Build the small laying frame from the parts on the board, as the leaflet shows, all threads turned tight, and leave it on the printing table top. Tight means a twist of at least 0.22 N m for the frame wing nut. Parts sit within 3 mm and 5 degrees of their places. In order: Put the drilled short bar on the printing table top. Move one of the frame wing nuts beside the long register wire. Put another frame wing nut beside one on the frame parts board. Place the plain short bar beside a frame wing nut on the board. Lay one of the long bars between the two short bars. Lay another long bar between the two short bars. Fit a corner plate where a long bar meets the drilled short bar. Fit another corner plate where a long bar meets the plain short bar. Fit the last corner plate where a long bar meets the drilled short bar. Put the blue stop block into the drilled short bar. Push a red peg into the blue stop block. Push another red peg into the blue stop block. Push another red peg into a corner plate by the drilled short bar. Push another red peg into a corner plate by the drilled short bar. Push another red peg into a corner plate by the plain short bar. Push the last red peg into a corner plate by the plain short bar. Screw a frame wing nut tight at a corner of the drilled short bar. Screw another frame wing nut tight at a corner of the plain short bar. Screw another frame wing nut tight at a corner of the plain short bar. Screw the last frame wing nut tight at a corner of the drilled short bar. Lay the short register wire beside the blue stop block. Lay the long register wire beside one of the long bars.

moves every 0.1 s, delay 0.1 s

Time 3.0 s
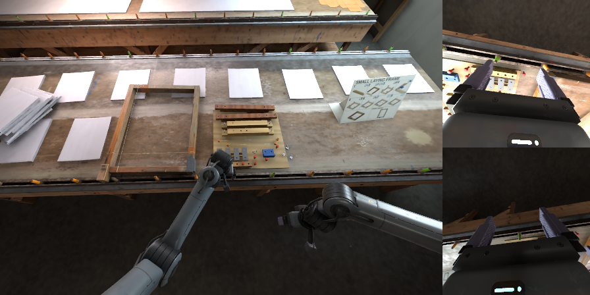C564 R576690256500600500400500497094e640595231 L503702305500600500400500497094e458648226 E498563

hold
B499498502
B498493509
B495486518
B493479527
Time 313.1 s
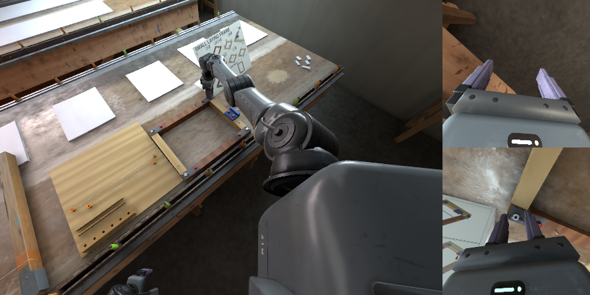C562 R486689441500600500497500400036e519607363 L425727206500600500488500401094e507658171 E417560

R500500500500492500500
R500500500500536500500e500511495
R499501499500556500500
R499501499500560500500
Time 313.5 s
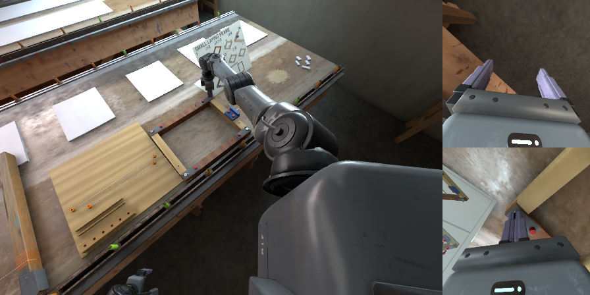C561 R486689441500600500479500402003e519610361 L425727206500600500488500401094e507657171 E417560

R499501500500560501500
R500501500500559501500
R500501500500560500500
R499501500500560501500
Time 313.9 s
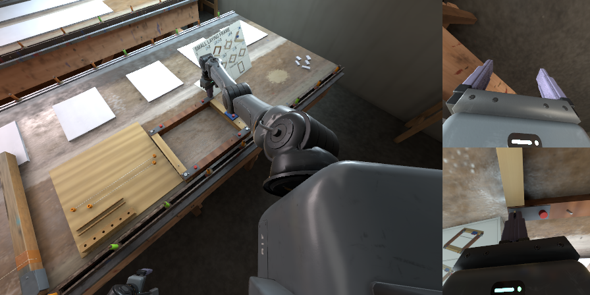C562 R486689441500600500416500445003e516616358 L425727206500600500489500401094e507658171 E417560

R499501500500560501500
R500501500500560500500
R500501500500560500500
R500501500500560500500
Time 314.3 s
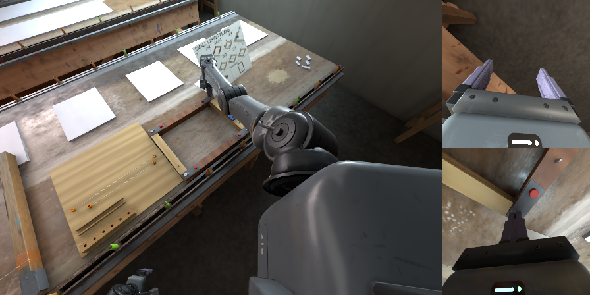C562 R486689441500600500405500532003e512612358 L425727206500600500488500401094e507658171 E417560

R500501500500560500500e494483506
R500501500500551500533e498493502
R500501500500509500500
R501501500500465500500
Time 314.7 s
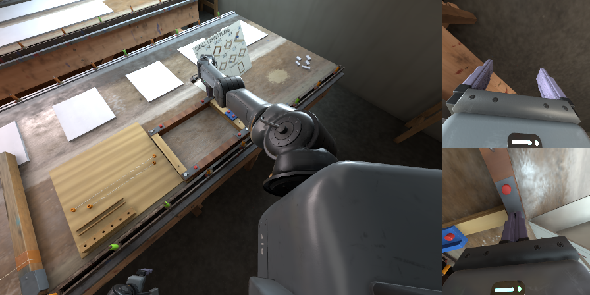C561 R486689441500600500452500588003e511608359 L425727206500600500488500401094e507658171 E417560

R500501500500445500500
R500500500500441500500
R500500499500441501500
R500500499500441501500
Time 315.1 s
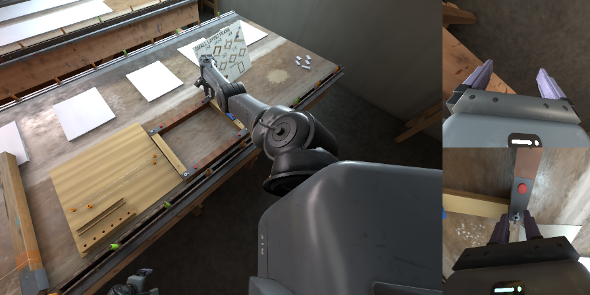C562 R486689441500600500403500526036e514616357 L425727206500600500489500401094e507658171 E417560

R501500500500442500500
R501499501500442500500
R500500501500442500500
R500500500500442500500
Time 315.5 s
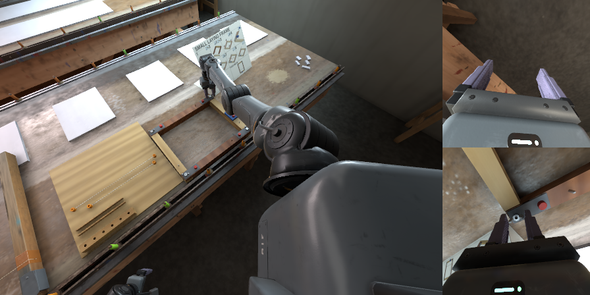C562 R486689441500600500420500440036e518614359 L425727206500600500488500401094e507658171 E417560

R499500500500442501500
R500500500500442501464
R500499500500442500500e500490504
R500500500500445500500e499497501
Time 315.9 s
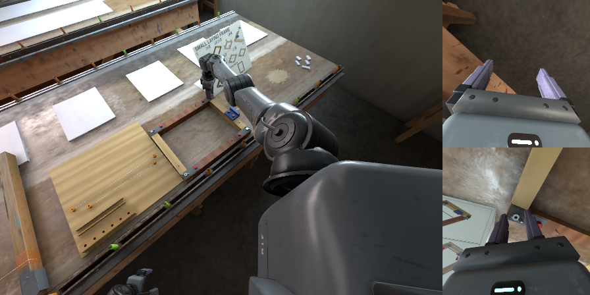C562 R486689441500600500496500400036e519607363 L425727206500600500488500401094e507658171 E417560

R499501499500466500500
R500500500500489500500
hold
R500500500500500500500
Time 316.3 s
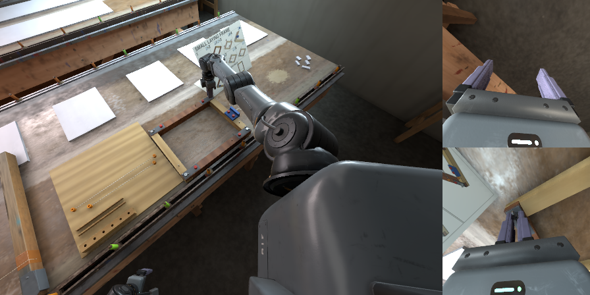C562 R486689441499600500537500407003e519607363 L425727206500600500488500401094e507658171 E417560

hold
hold
R500500500500525500500
R500500500500550500500e500516493
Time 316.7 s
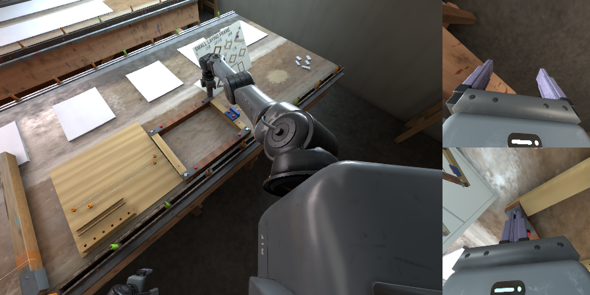C561 R486689441499600500522500402003e519608362 L425727206500600500488500401094e507658171 E417560

R500500500500558500500
R500500499500558500500
R500500499499559500500
R500500499499559500500
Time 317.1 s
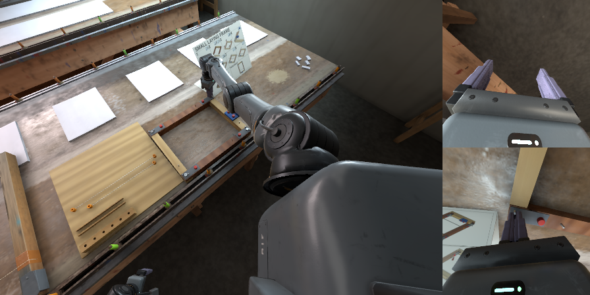C561 R486689441500600500438500422003e518615358 L425727206500600500488500401094e507658171 E417560

R500500499499558500500
R500500499500559500500
R500500499500559500500
R500500499499559501500
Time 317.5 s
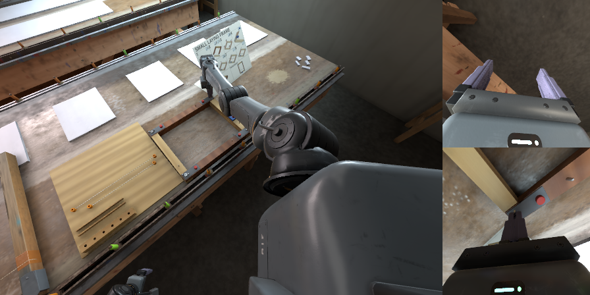C561 R486689441500600501400500500003e513615357 L425727206500600500488500401094e507658171 E417560

R500500499499559501500
R500500499500558500500e492481507
R500500499499558500500e496488504
R499500499499550500533e500498501
